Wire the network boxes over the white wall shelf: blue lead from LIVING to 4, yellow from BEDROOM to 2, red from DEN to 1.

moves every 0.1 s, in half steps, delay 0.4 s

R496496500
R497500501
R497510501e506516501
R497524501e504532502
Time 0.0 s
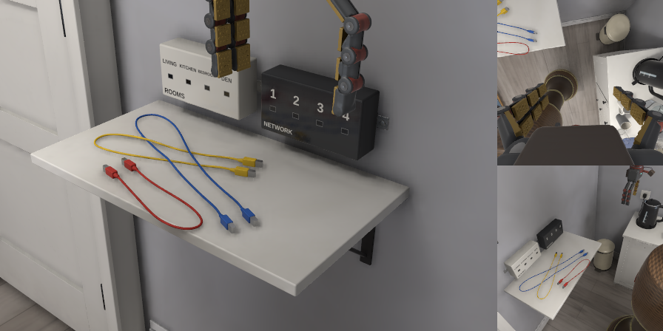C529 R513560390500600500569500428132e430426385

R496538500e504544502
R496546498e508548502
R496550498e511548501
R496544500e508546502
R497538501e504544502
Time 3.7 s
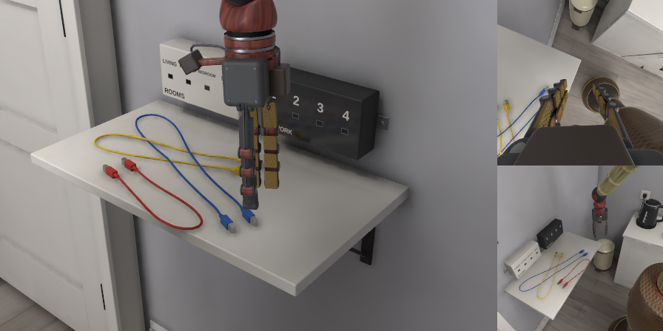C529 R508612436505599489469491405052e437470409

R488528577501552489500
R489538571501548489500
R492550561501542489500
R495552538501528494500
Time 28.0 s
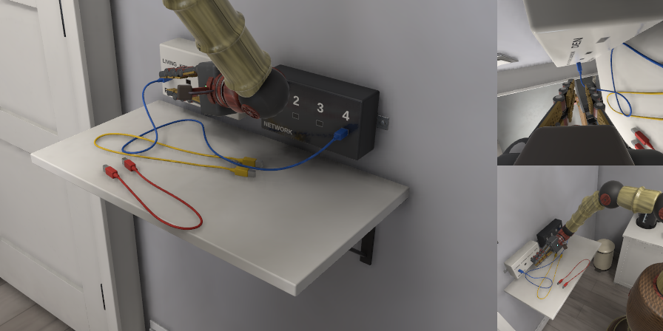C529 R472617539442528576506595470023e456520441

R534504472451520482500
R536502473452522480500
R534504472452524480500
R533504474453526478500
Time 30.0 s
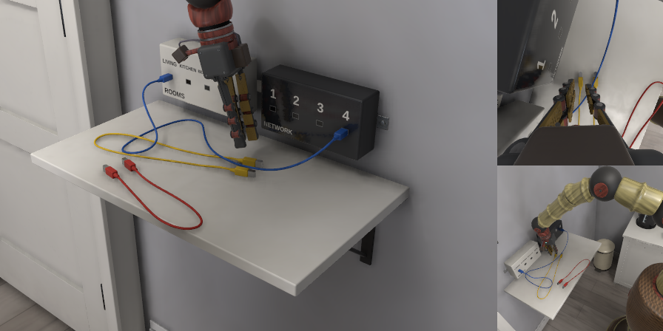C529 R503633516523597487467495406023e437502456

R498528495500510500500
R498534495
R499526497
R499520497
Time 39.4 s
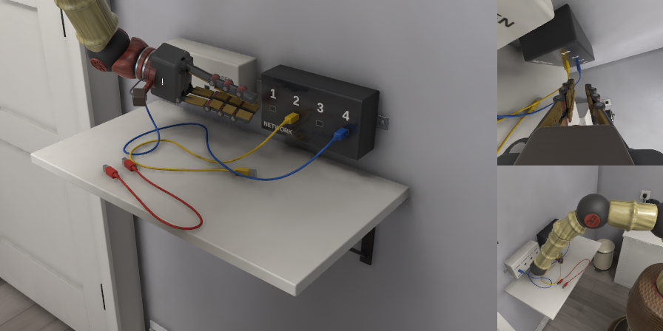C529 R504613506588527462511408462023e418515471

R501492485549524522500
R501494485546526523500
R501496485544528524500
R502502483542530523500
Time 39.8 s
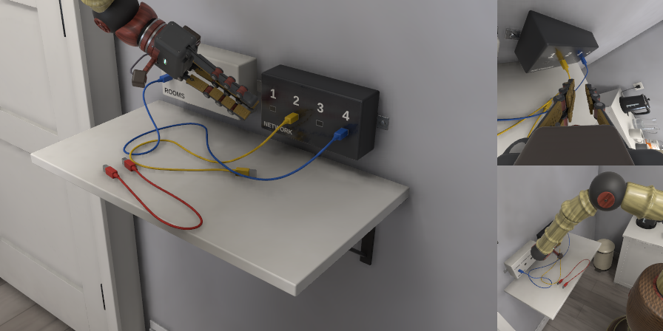C529 R504611504579552467516431430023e419500461

R502508483541532525500
R501516485538534526500
R501526485538534528500
R502544483535536529500
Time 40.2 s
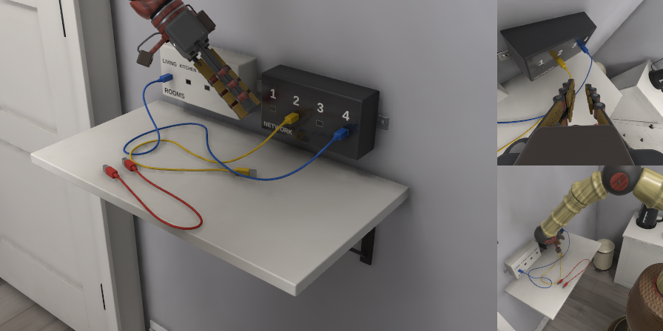C529 R504611501563573474508460409023e421490451

R502556483531536527500
R502570487524530523500
R502576492516520517500
R503570504507510508500
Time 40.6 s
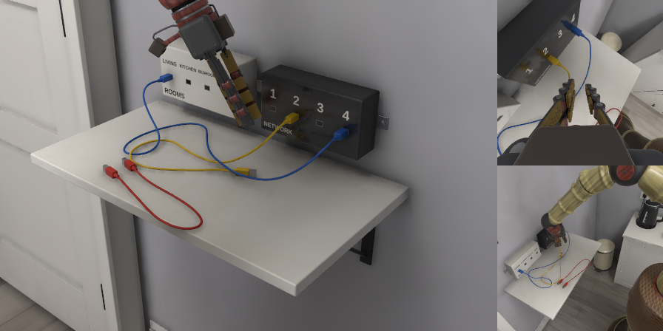C529 R504616498542589484490487401023e427486444

R504554518504504502500
R505528530
R508508533
R507496521
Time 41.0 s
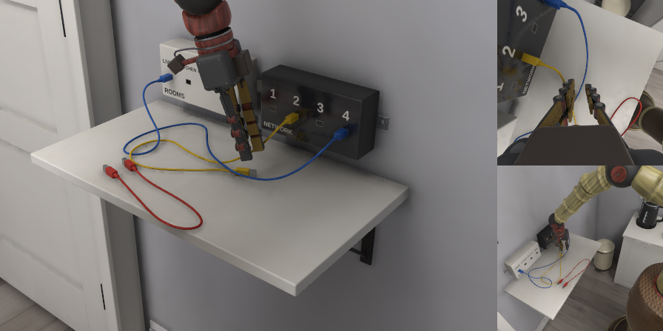C529 R505631497526596491471499404023e436491443

hold
hold
hold
hold
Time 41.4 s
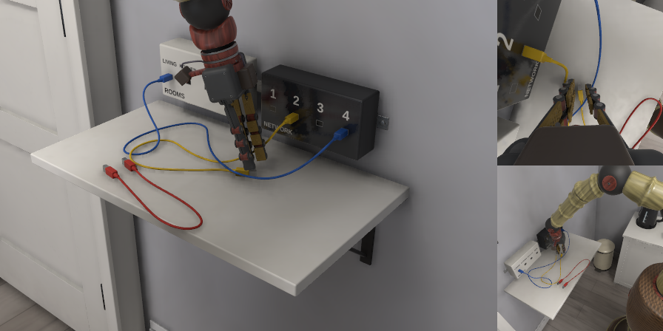C529 R507637503526596492470500405023e439498448

hold
R501506498500496500500
R501516498500494500500
R499520497500492500500
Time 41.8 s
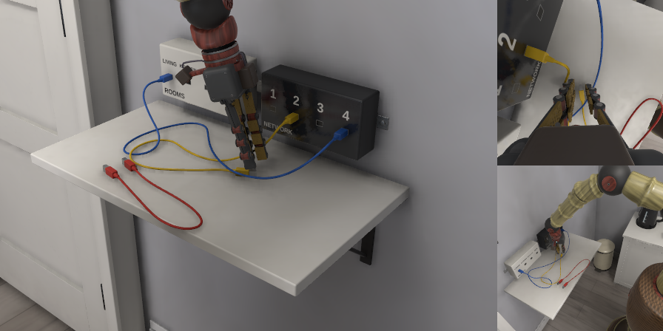C529 R507637503526596492471500404023e439499449

R494516499
R483508498500496500500
R474500498
R470496501
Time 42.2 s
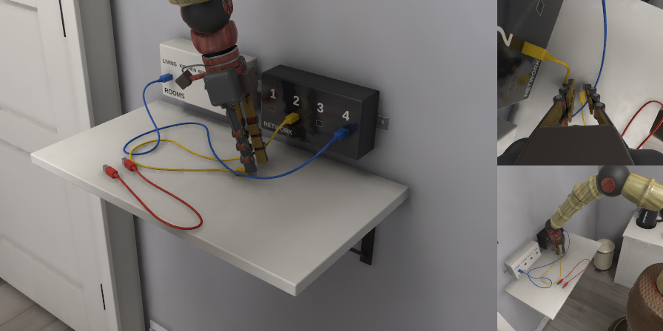C529 R507639504526596492473500404023e439500449

R472496502
R478500500
R482504500
R489504499
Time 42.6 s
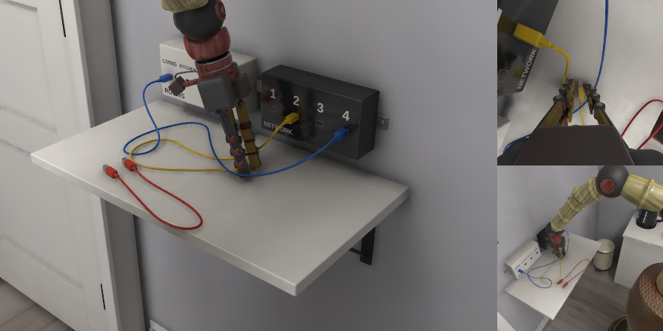C529 R503641504527596493476500403023e438500450

hold
hold
R497502496500500500500
R497502496500500500477
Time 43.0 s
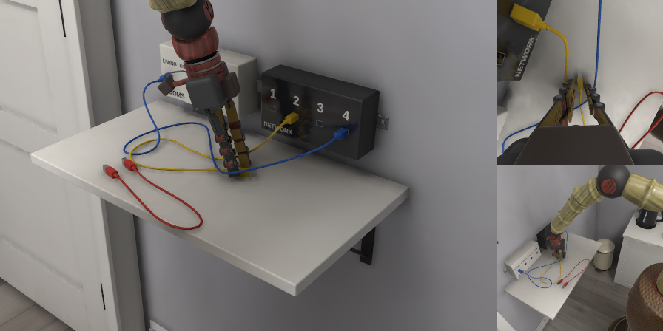C529 R499642505527596493476500403023e436500451

R496502496
R495500497
Re508500511
R497500496
R498500495
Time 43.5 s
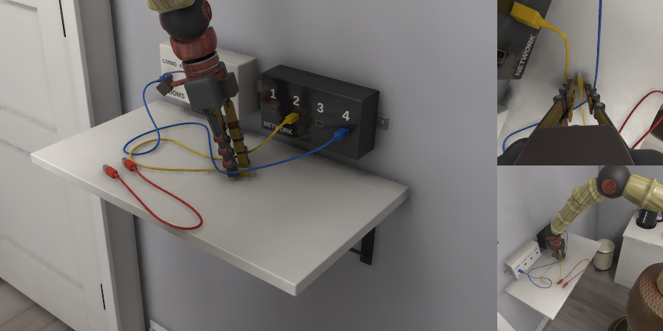C529 R499642505527596494476500403023e435500451

hold
hold
hold
hold
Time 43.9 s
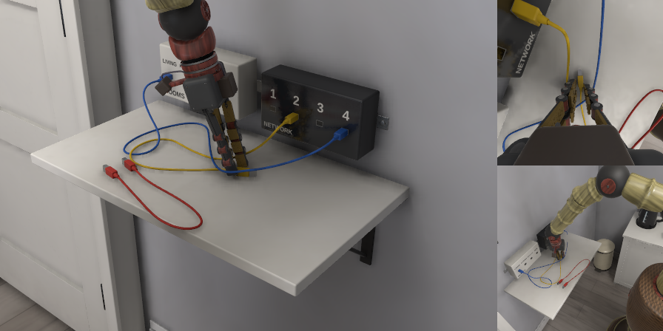C529 R498642505527596494476500403012e435499451

hold
R501470498
R498442499502498501500
R495416506509492509500
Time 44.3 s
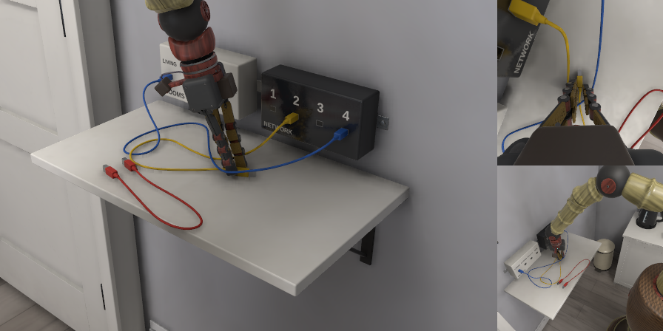C529 R498642505527596493476500403011e435499451

R487416507516486517500
R482432513525480526500
R479458516532474530500
R478474518537472532500
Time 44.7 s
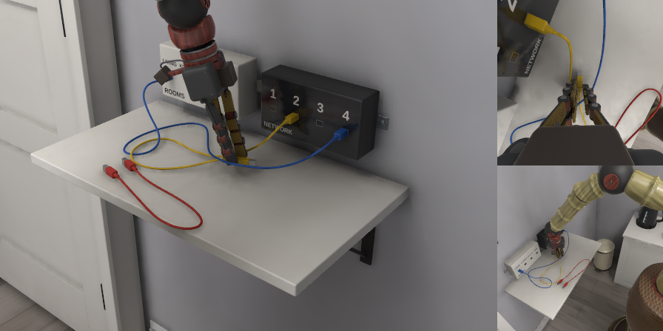C529 R498635505526596495477501403011e434495449

R480476521541472530500
R477478520542472528500
R477480520543472526500
R476484521546474523500
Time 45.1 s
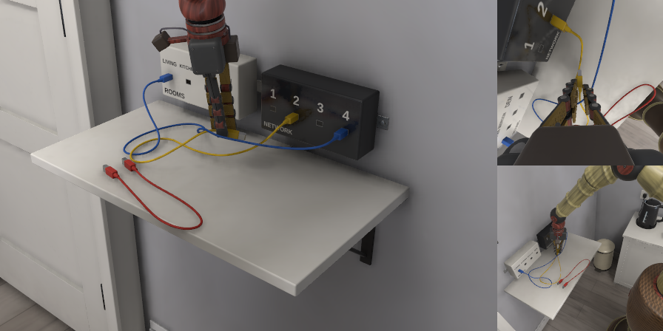C529 R494623508509598516491516402011e434486440

R476486521547474522500
R476490521548476520500
R476492521550478521500
R474496521551480519500
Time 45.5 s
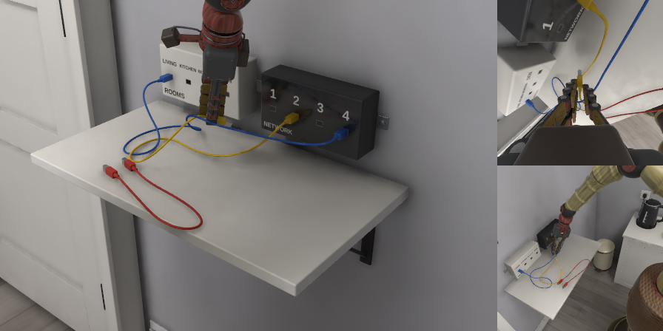C529 R489619513485589542504544410011e440486433

R474500521552480517500
R473504522553482515500
R473508522555486514500
R473508522555488514500
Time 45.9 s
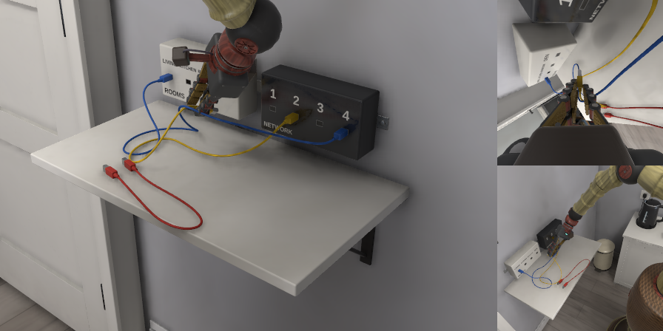C529 R484618518465567565510572431011e447494430

R475510523555490514500
R480512530554492514500
R488514537548496511500
R504510538532498507500
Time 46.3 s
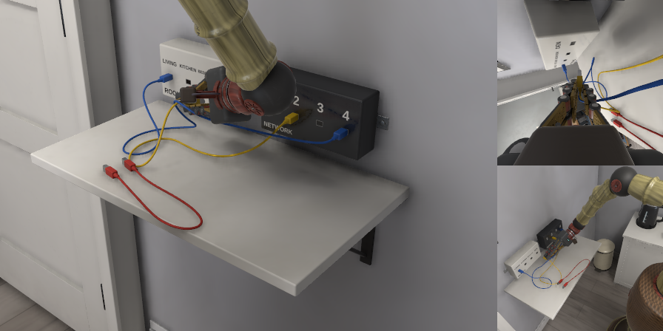C529 R479619523451536579508593463011e457510431

R512506533516500504500
R511500519
R502498505
hold
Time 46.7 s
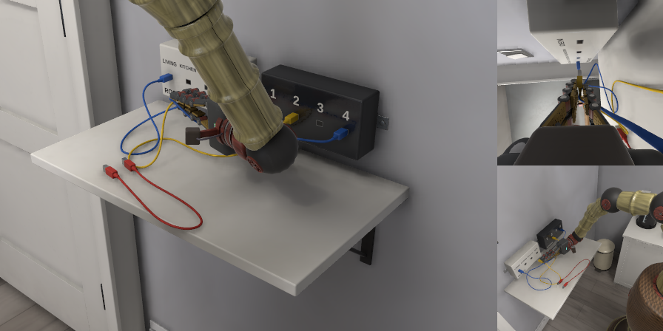C529 R476622530444503583502600497011e463532437

hold
hold
hold
R498498499
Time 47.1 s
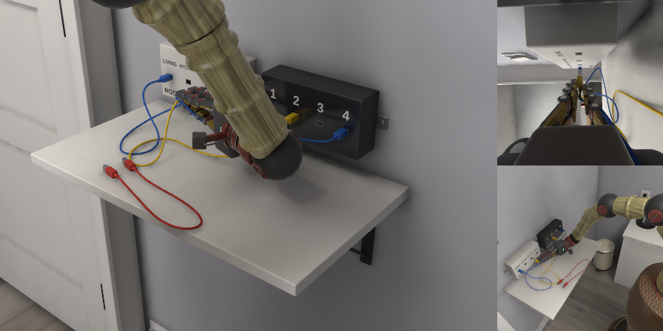C529 R479623534444500583501600501011e465539440

hold
hold
hold
R505496507
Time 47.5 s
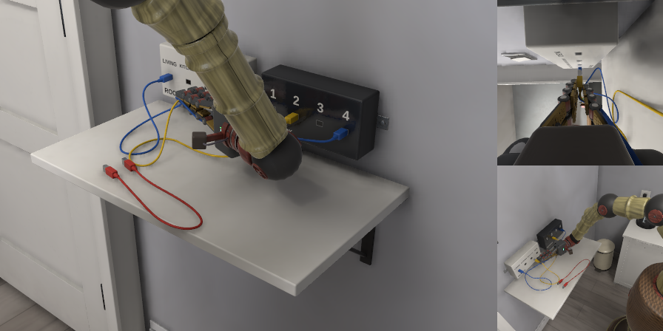C529 R479623534444500583501600501011e465539440

R513496513
R514496516
R510496512
R507496508
R505494507
R505496507
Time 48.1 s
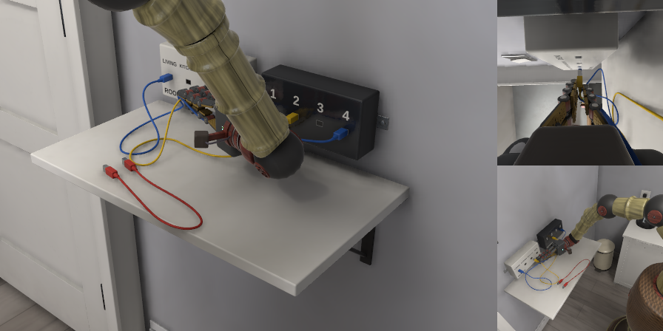C529 R480623535444500583501600501011e465540440

R504496509
R504498506
hold
hold
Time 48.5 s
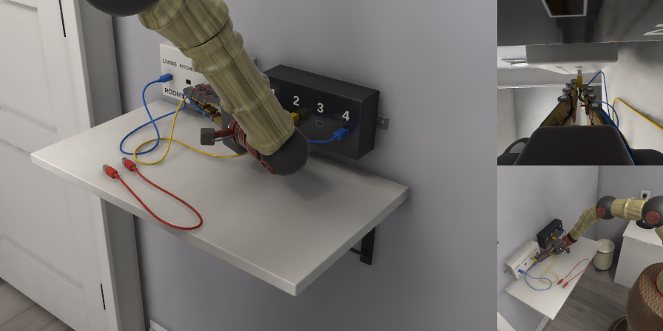C529 R482623538444500583501600501011e465542441

R504496509500502500500
R508496515
R510496521
R512496524500504500500
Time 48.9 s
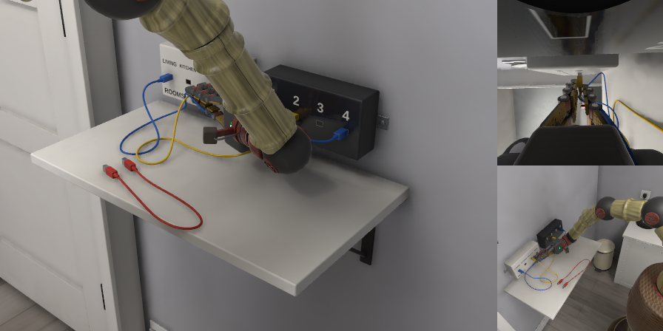C529 R483623539444499583501600501011e466543442

R510496521
R507496517
R502496510
R498496504
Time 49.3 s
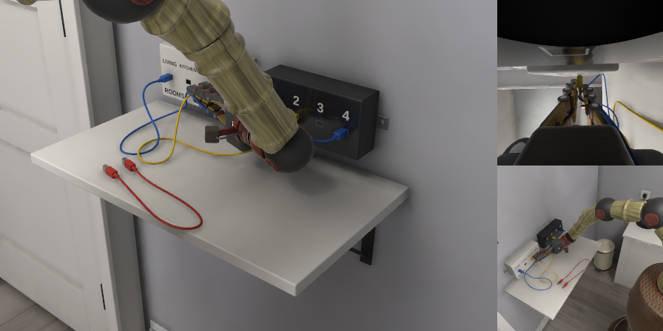C529 R484623540444499583501600502011e466544443

R496496498
R494496495
hold
R494496495
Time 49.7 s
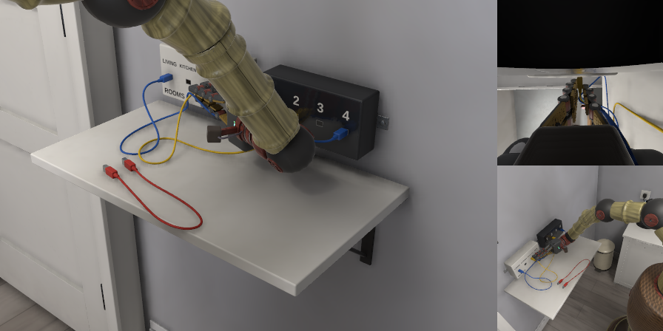C529 R484623541444499583501600502011e466545443

hold
hold
R494496495500500500512
hold
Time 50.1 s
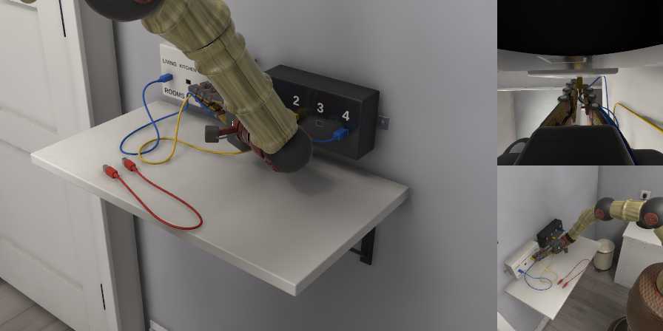C529 R484623541445499584501600502011e466543442

R494496495500498500500
hold
hold
hold
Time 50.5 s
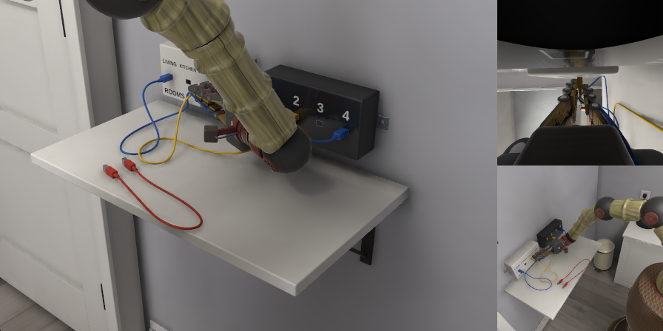C529 R484623541446499584501600502011e465542442

R506498487
R513496466
R506498447
R486500439
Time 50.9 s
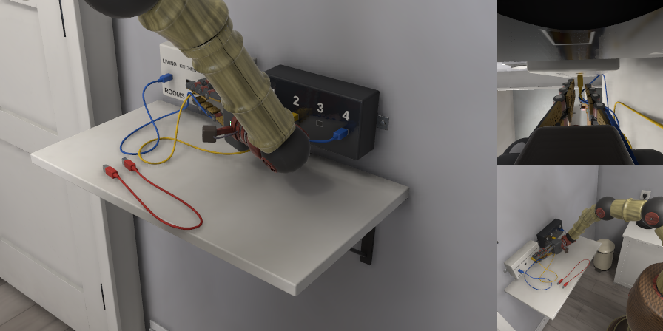C529 R483623540446499584501600501023e465543442

R464500437
R461494436
R471476434501500498500
R488448431500498496500
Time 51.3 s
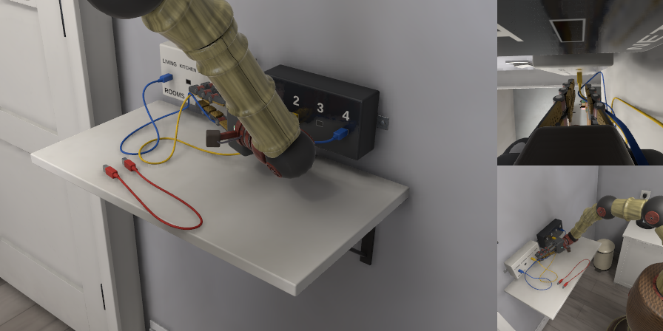C529 R485623535446500584501600501023e467541439

R495444439499496484500
R489464459497496465500
R479490478498494450500
R476500490498490445500
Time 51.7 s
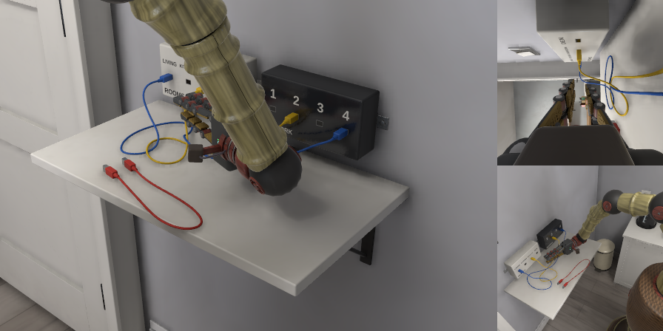C529 R478622521446500584501600501023e466534433

R477506493497488445500
R477506493496486446500
R476504490496484446500
R475502492495482448500
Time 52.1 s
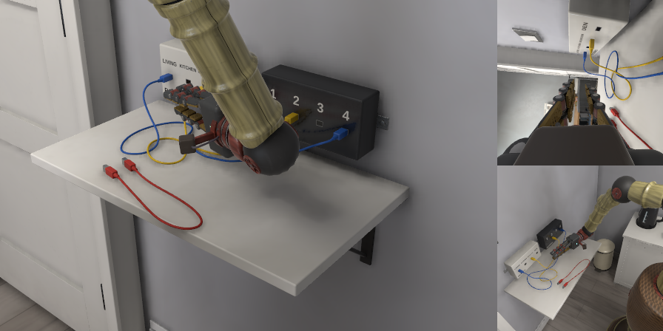C529 R476615512446513583523597500023e461519426

R477504493495480448500
R479504494494478450500
R477506493493474452500
R478504491493472452500
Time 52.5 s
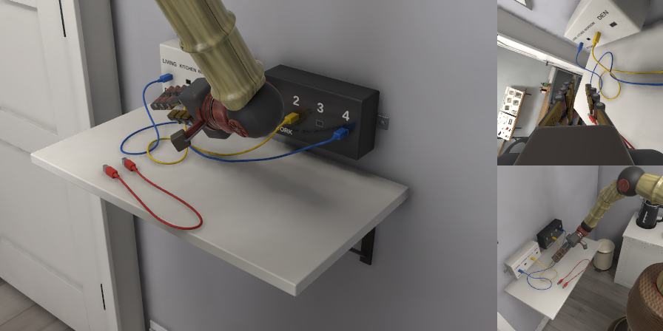C529 R471617511448536578559581502023e453508424

R476506490492470453500
R475504492491470455500
R477506493488468456500
R477506493488466458500
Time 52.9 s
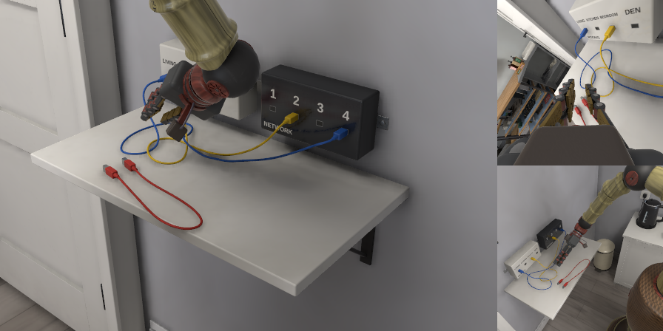C529 R466619510454557568583555511023e443499424

R477506493488464462500
R477506493487462464500
R479512492486460466500
R478526491485460468500
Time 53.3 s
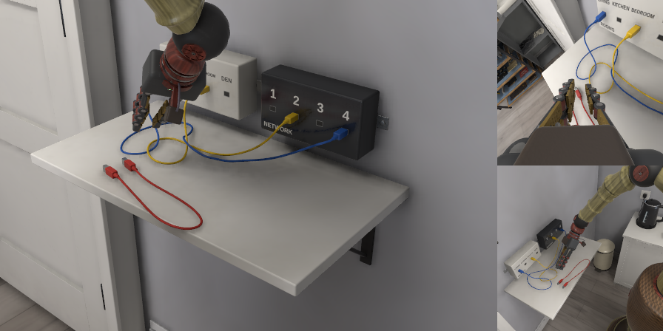C529 R461621508462575554592527528023e433491424

R481540493488470476500
R488544496493484487500
R497534496497494496500
R500516496
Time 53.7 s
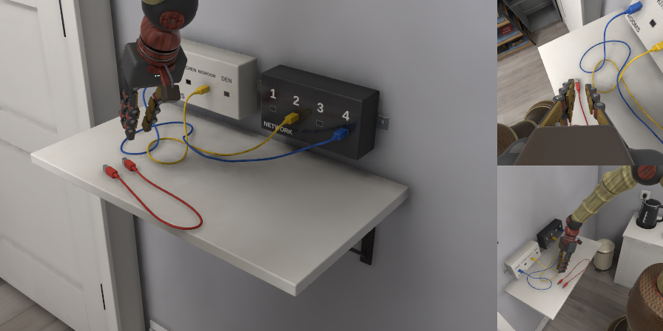C529 R456623508472589537586506551023e425487427

R500500496
hold
hold
hold
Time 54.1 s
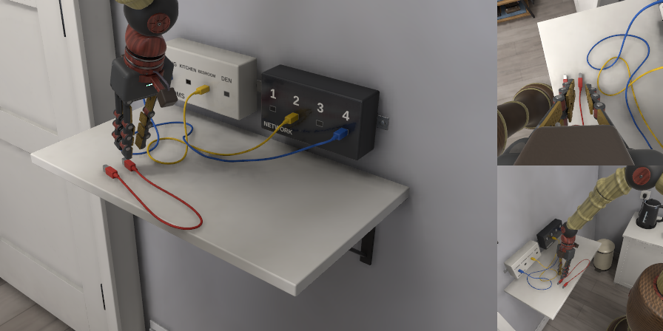C529 R454632507478594527578500563023e424490432

hold
R502496496
hold
hold
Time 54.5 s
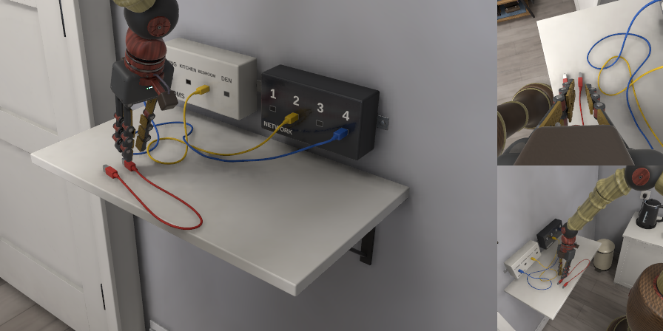C529 R454632507478594527578500563023e424490432

hold
R499514497500504500500
R496530498500508500500
R497534496500508500500
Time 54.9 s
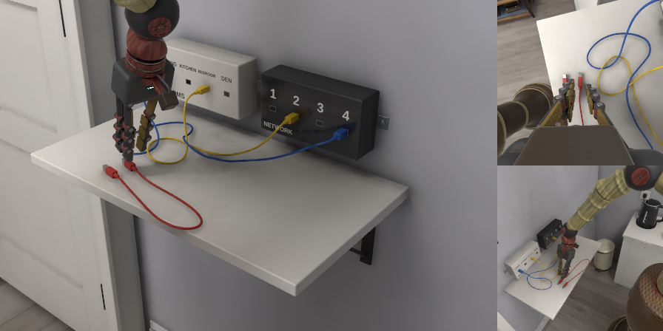C529 R454633507478594527578500563023e425490432

R501526498
R500520496
R500518496
R499510497501500498500
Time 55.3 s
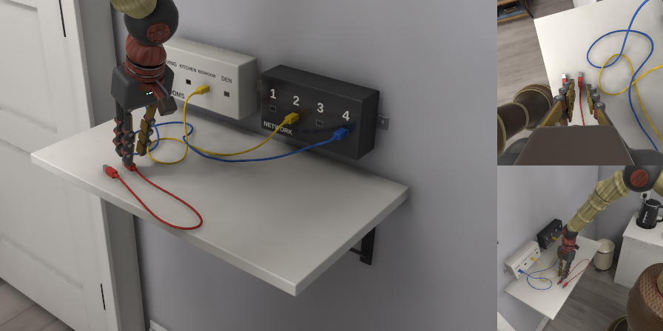C529 R454636507478594527579501561023e425492434

hold
hold
hold
R499500497500500500477
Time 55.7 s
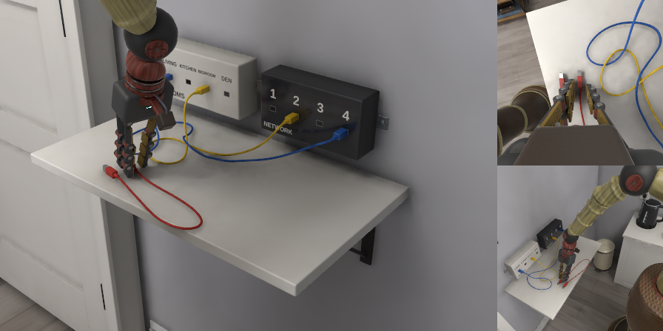C529 R454641507479594528580501559023e426495435

hold
hold
R499498497
hold
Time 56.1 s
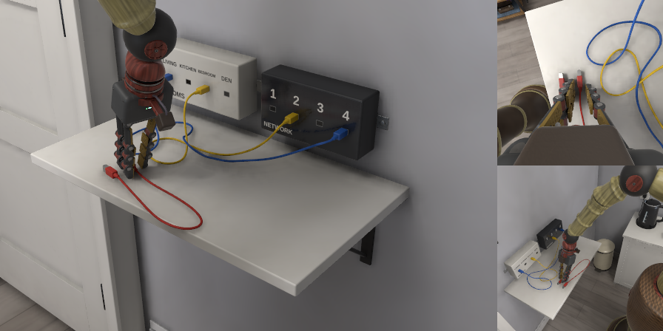C529 R454641507479594528580500559023e426495435

hold
hold
hold
hold
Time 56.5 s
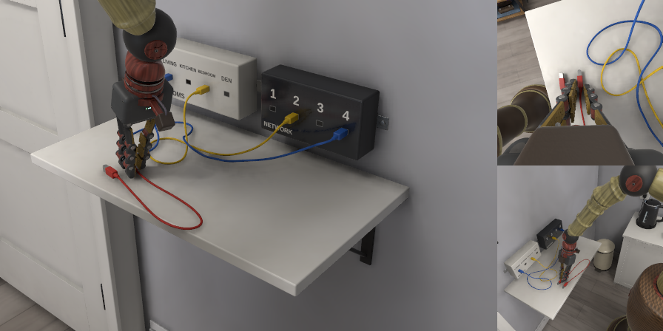C529 R454642507479594527581500559012e426495435

hold
R499468497
R502440496499502497500
R513420497493508487500
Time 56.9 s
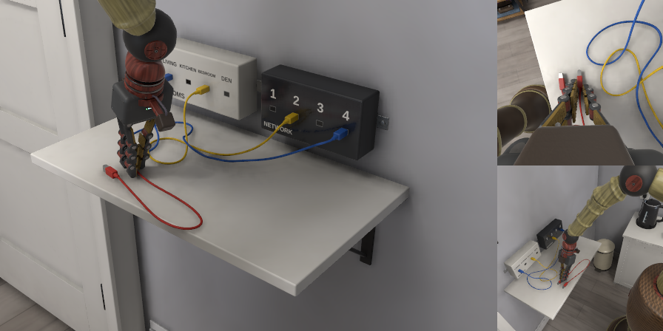C529 R454642507479594528580500559011e426495435

R521424495484516479500
R530446497479522470500
R538474501479526462500
R538490501480528459500
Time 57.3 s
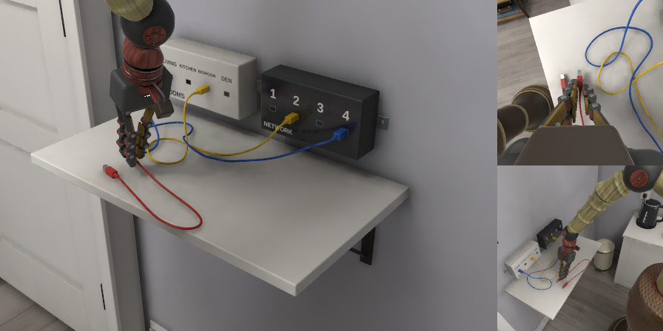C529 R454634507481594527581499558011e424491433

R538490501485528459500
R539490497486528457500
R542490497488530453500
R543492499489530450500
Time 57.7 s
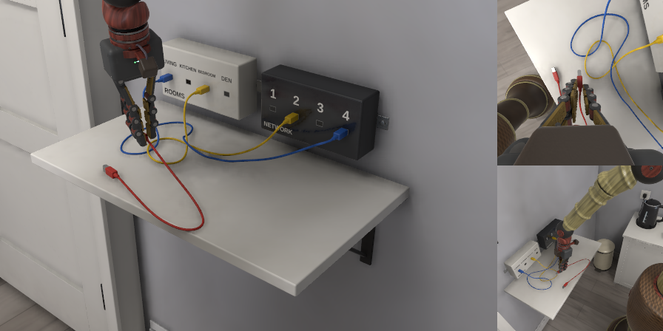C529 R461625506506599515588488545011e417482433

R544492502491528446500
R545492500494528445500
R546492498496526446500
R546492498498524445500
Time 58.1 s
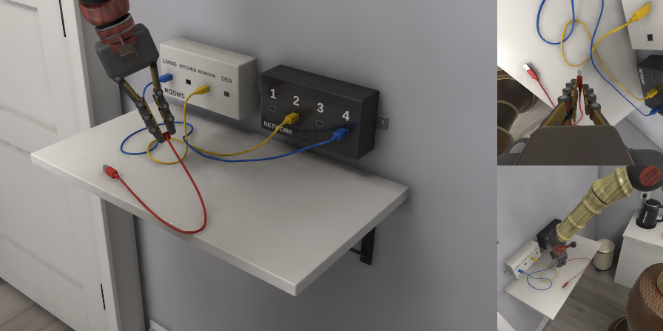C529 R469624506537593500589464529011e411485438

R544494497499522444500
R544496497500520442500
R544496497502518443500
R544496497504514444500
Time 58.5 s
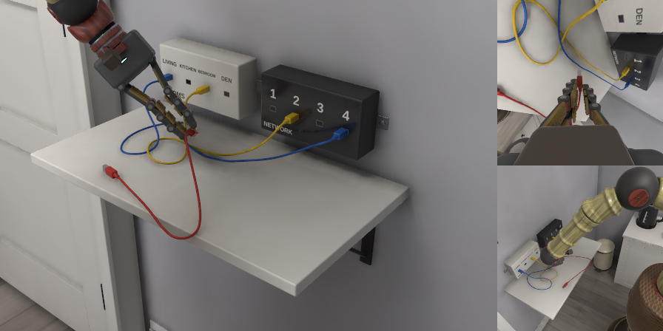C529 R478623507567573485575435516011e407495446

R545496496505512442500
R547496499505510442500
R554498509505506445500
R552502517505504455500
